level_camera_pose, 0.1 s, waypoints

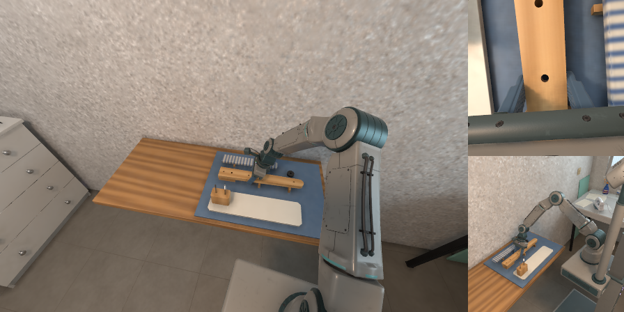R 80 730 557, -37 93 6, 18 0 98, 49. Base. Camera 772, 0 72 69, 100 0 0
R520683389463593506518500598049 B500500500

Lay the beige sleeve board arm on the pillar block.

R520680389463593506518500598039 B501500500
